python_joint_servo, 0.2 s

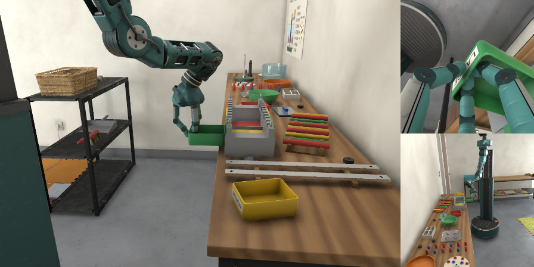R joints 15 19 65 27 -109 51, 443 -54 41, 3 -6 -100, 46 -89 7, 0, tips 0 -10 153, 6 4 152, -7 4 152. Torso joints 811. Base. Camera -296 -576 355, 79 52 -33, 55 -84 -1
arm.servo_j([0.258, 0.336, 1.143, 0.480, -1.900, 0.895])
arm.gripper.move(0.000)
arm.move_thumb(0.000, -0.010, 0.153)
arm.move_index(0.006, 0.004, 0.152)
arm.move_middle(-0.007, 0.004, 0.152)
torso.move(0.811)
base.move(0.000, 0.000, 0.000)

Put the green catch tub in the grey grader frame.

arm.servo_j([0.303, 0.408, 1.016, 0.457, -1.875, 0.837])
arm.move_thumb(0.000, 0.005, 0.145)
arm.move_index(-0.009, -0.005, 0.141)
arm.move_middle(0.008, -0.005, 0.142)
